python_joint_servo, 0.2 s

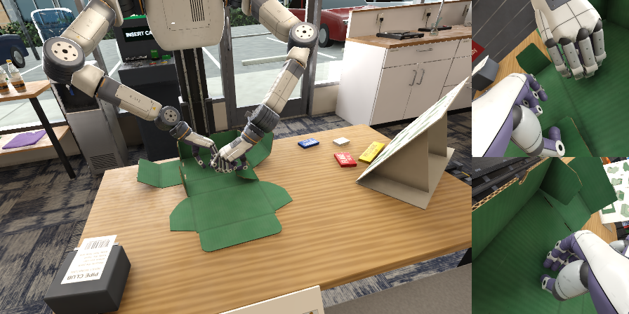R joints 63 31 -124 99 11 -17 30, 383 -43 17, 24 0 -97, 1 100 0, 12, tips 14 35 123, 21 59 123, 4 63 125, -12 65 121, -28 67 109. L joints 57 25 -102 70 119 -30 -75, 481 22 28, 0 -10 -100, 2 99 -10, 29, tips 15 -16 107, 16 -77 107, 6 -44 74, -10 -41 66, -21 -39 60. Torso joints 865. Base. Camera 1178 -124 528, -83 20 -53, 28 96 -7
right.servo_j([1.098, 0.547, -2.166, 1.720, 0.185, -0.292, 0.529])
right.gripper.move(0.012)
right.move_thumb(0.014, 0.035, 0.123)
right.move_index(0.021, 0.059, 0.123)
right.move_middle(0.004, 0.063, 0.125)
right.move_ring(-0.012, 0.065, 0.121)
right.move_little(-0.028, 0.067, 0.109)
left.servo_j([1.000, 0.438, -1.784, 1.227, 2.069, -0.532, -1.305])
left.gripper.move(0.029)
left.move_thumb(0.015, -0.016, 0.107)
left.move_index(0.016, -0.077, 0.107)
left.move_middle(0.006, -0.044, 0.074)
left.move_ring(-0.010, -0.041, 0.066)
left.move_little(-0.021, -0.039, 0.060)
torso.move(0.865)
base.move(0.000, 0.000, 0.000)

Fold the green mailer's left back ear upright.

right.servo_j([1.080, 0.542, -2.166, 1.691, 0.180, -0.279, 0.530])
right.gripper.move(0.018)
right.move_thumb(0.015, 0.031, 0.124)
right.move_index(0.021, 0.064, 0.124)
right.move_middle(0.004, 0.064, 0.125)
right.move_little(-0.028, 0.068, 0.109)
left.servo_j([0.964, 0.403, -1.762, 1.160, 2.084, -0.541, -1.353])
left.gripper.move(0.030)
left.move_thumb(0.015, -0.016, 0.106)
left.move_ring(-0.010, -0.041, 0.065)
torso.move(0.863)
